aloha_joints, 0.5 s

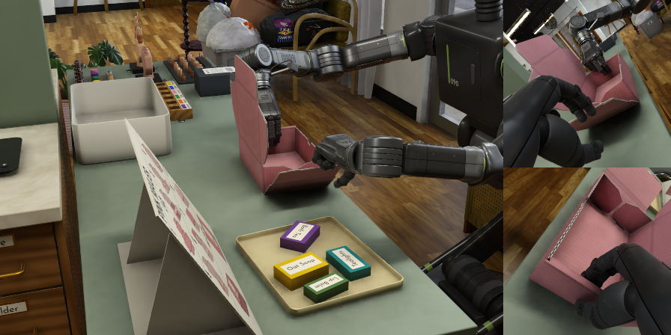R joints 83 22 -57 62 91 -85 -54, 608 -96 41, 0 -5 -100, 3 100 -5, 6, tips 14 36 124, 23 57 125, 6 57 124, -10 43 55, -22 42 51. L joints 71 43 -34 54 121 -92 -76, 589 285 102, 6 -53 -85, -11 84 -53, 32, tips 15 -23 124, 24 -70 125, 7 -70 125, -10 -40 66, -21 -39 59. Torso joints 183. Base. Camera 1069 1411 636, -24 -89 -39, -96 27 -3
[1.246, 0.752, -0.596, 0.938, 2.107, -1.611, -1.324, 0.33, 0.015, -0.023, 0.124, 0.024, -0.070, 0.125, 0.007, -0.070, 0.125, -0.010, -0.040, 0.066, -0.021, -0.039, 0.059, 1.440, 0.385, -0.990, 1.080, 1.582, -1.483, -0.949, 0.07, 0.014, 0.036, 0.124, 0.023, 0.057, 0.125, 0.006, 0.057, 0.124, -0.010, 0.043, 0.055, -0.022, 0.042, 0.051, 0.183, 0.000, 0.000, 0.000]

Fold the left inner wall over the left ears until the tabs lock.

[1.168, 0.704, -0.591, 0.831, 2.180, -1.606, -1.476, 0.33, 0.014, -0.023, 0.124, 0.024, -0.070, 0.125, 0.007, -0.070, 0.125, -0.010, -0.040, 0.066, -0.021, -0.039, 0.059, 1.436, 0.384, -0.992, 1.075, 1.581, -1.481, -0.953, 0.00, 0.014, 0.038, 0.123, 0.023, 0.055, 0.125, 0.006, 0.056, 0.124, -0.010, 0.041, 0.059, -0.022, 0.040, 0.054, 0.185, 0.000, 0.000, 0.000]
